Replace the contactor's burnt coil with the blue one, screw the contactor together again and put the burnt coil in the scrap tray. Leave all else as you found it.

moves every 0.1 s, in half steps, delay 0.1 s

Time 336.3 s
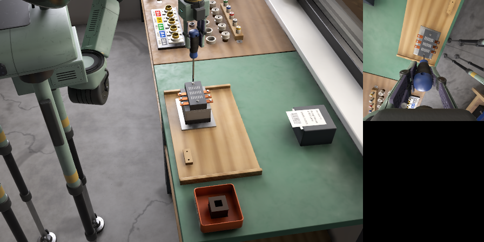C544 R506684538500600500410500457031e437658584

hold
R500506500
R500512502500502502500
R502514502500522502500
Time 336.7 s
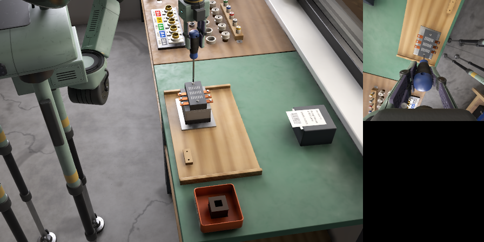C544 R506686538500600500410500457031e437659585

R502508500500550500500
R502508498500584500500
R502506498500610500500
R502506498500622500500e539540513
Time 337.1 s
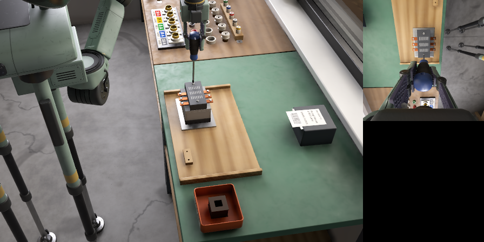C544 R506686537500600500400500499031e441663587

R502508498500622500500e518516504
R501508496502624500500e506504501
R501508496502626500500e504502501
R500508498502626500500e502502500
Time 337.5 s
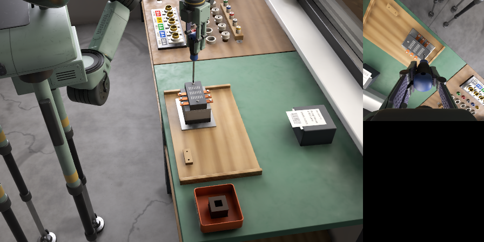C544 R506686537500600500435500576031e446668588

R500508498502626500500e502504502
R498508498502622500500e500504502
R498508500502624500500e498502502
R498508500502624500500e498502502
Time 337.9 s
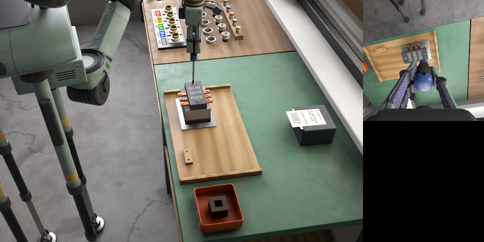C544 R506686536500600500518500598031e447668588

R498508502502622500500e498504504
R498508502502624500500e498504504
R498508504502624500500e496504503
R499508504502626500500e496504503
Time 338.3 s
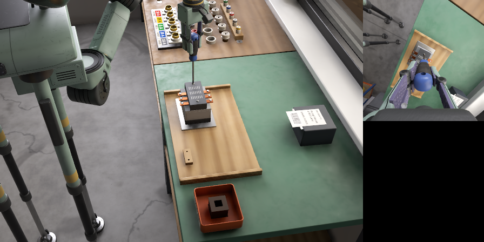C544 R505686536500600500588500548031e446669589

R499508504502624500500e494502503
R499508504502626498500e494502503
R499508504500622498500e494502503
R501508504500624498500e496502503
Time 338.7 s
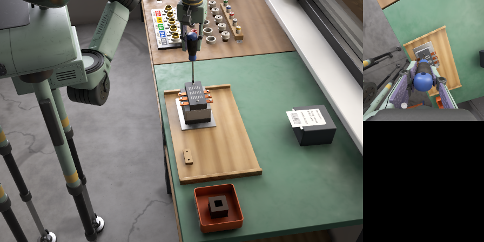C544 R504686536500600500593500463031e445669589

R503508504500622500500e498504504
R503508504500624500500e498504502
R503508504500616498500e496502501
R502508502500574498500e496502503
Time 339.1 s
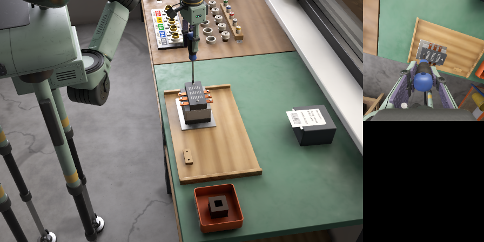C544 R505686537500600500531500405031e445669589

R502508500500530500500
hold
R502508500500502500500
hold
hold
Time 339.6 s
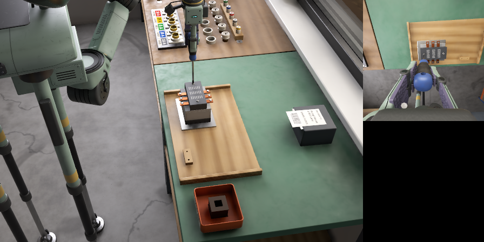C544 R505686537500600500509500400031e445669589

R502502500
R502496500e492492497
R500492500
R500490500500496498500
R500494500500474498500
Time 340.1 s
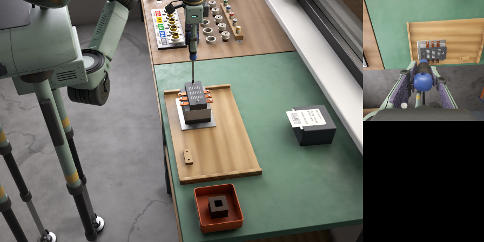C544 R505685537500600500509500400031e444667589

R498498500500448500500e471468490
R496500498500416500500
R499500496500390500500e456452478
R501500496500378500500e476472485
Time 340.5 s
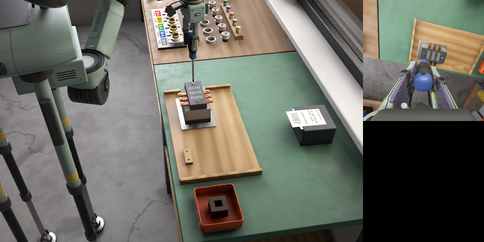C544 R505685537500600500542500409031e439662587

R502498496498376500500e495492495
R502500496498376498500e502500500
R502500496500376500500e504500499
R502500496500374500500e506500499
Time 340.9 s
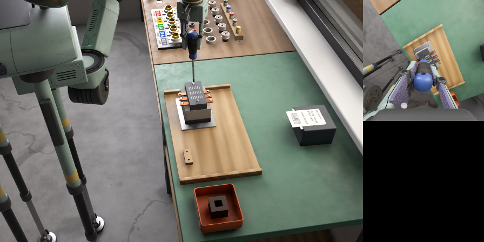C544 R505685536501600500597499475031e436658585

R504500497500378500500e506502499
R504500499500376500500e506502501
R504500501500378500500e504502501
R504500501500374500500e504500501
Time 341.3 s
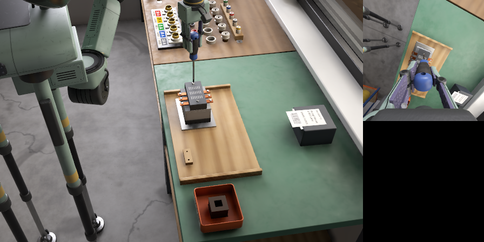C544 R506685536500600500572500569031e437658584

R504500502500376500500e502502500
R502498502500378500500e502502500
R502500502500376500500e500502500
R502500502500374500500e500500500
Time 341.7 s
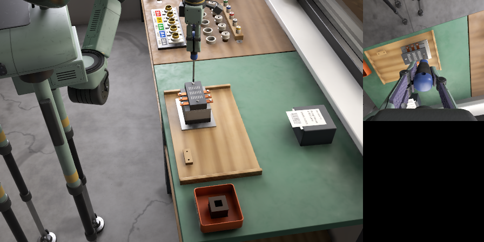C544 R506685536500600500492500600031e438658584

R501500504500374500500e500500500
R499498504500376500500e498500502
R499500504500376500500e496500501
R499500504500374500500e496500501
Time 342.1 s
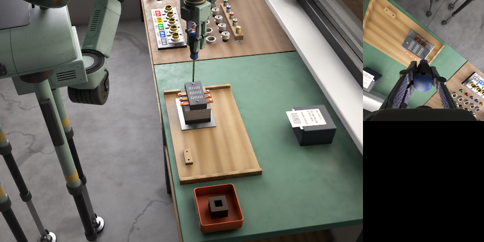C544 R506685537500600500424500565031e438658584

R498500504500382500500e496500501
R498498502500424500500e498500502
R498498500500472500500
R500500500
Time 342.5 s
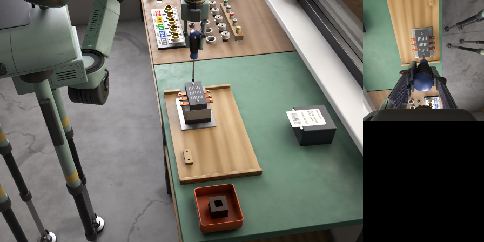C544 R506685538500600500400500494031e437658584

hold
R500500500500500500500
R500504500e505510505
R500510500500504500500e511518509
R500512500500526500500e520528515
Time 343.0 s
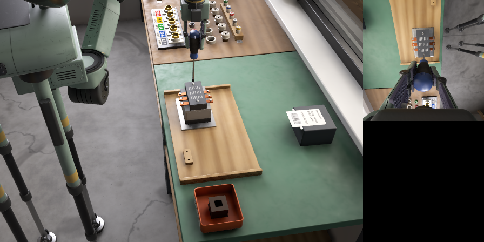C544 R506685538500600500400500492031e437659585

R500508498500552500500e528534516
R502506498500584500500e542548517
R502506496500610500500e540546515
R502506496500622500500e523526507
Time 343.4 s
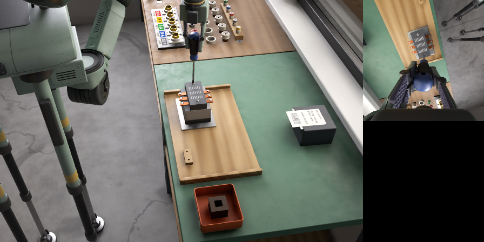C544 R506686537500600500407500536031e445668588

R501506496500624500500e508510503
R498506498500624500500e502504502
R498508498500628500500e500504502
R498508498500624500500e500504502
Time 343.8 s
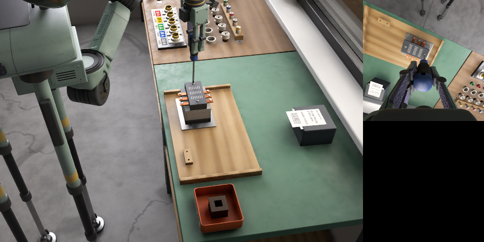C544 R506686536501600500470500595031e446669589

R498508498500626502500e500502502
R498508500502628502500e500502502
R496508499500624500500e498504504
R496508501500626500500e496504503
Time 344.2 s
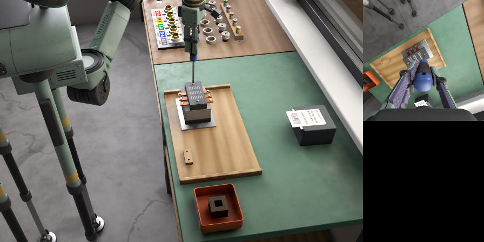C544 R505686536500600500555500583031e446669589

R498508502500628500500e496502501
R498508504502628500500e496502501
R498508504502626500500e496502503
R499508504502626500500e496502503
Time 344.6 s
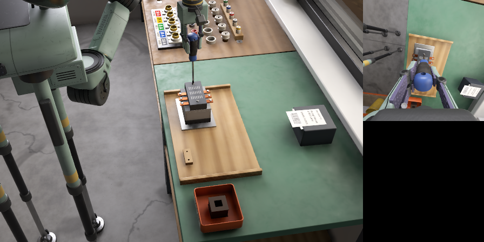C544 R505686536500600500600500509031e445669589

R499508506502628500500e496500501
R501508506502624500500e496502501
R501508506502626500500e496502501
R503508504502626500500e498500502
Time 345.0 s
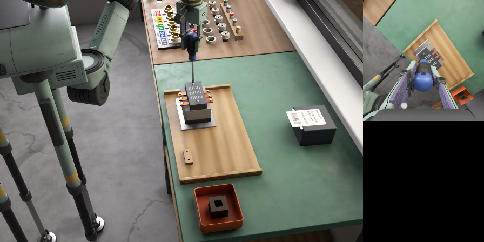C544 R504686537500600499577499436031e445669589

R503508504502620500500e498500502
R503508504500576500500e498502502
R502508502500532500500
hold
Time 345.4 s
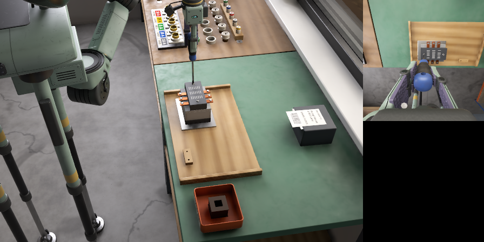C544 R505686537500600499509499400031e445669589

hold
R502502500
R502496500e494490497
R500492500e493488495
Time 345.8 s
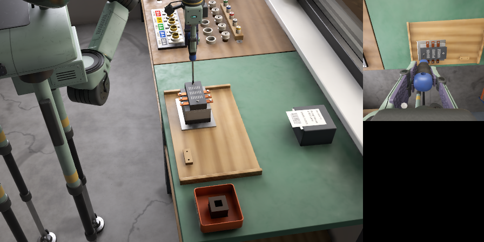C544 R505686537500600500508500400031e445669589

R498490500500496500500e493488495
R498494500500476500500e485482494
R500498500500448500500
R498500498500414500500
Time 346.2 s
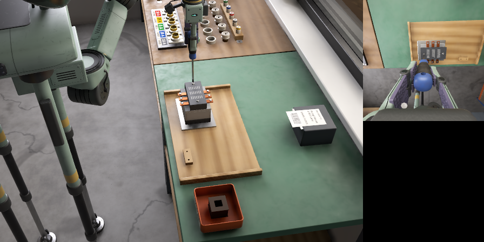C544 R504685537499600500520500402031e441664588

R499500496500390500500e458454479
R501500496500380500500e476472485
R501498496500376500500e495490495
R502498496500378500500e502500500
